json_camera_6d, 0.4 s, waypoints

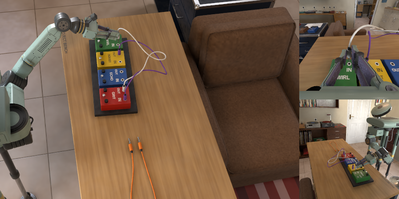R -164 -306 1938, 89 14 42, 14 81 -57, 13. Base. Camera 1540, 6 -58 -81
{"arm": {"position": [-0.164, -0.306, 1.938], "rotation": [0.425, -0.568, -0.705, 0.139, 0.811, -0.569], "gripper": 0.013}, "base": [0.000, 0.000, 0.000]}

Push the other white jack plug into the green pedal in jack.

{"arm": {"position": [-0.166, -0.295, 1.951], "rotation": [0.425, -0.568, -0.705, 0.140, 0.810, -0.569], "gripper": 0.000}, "base": [0.000, 0.000, 0.000]}
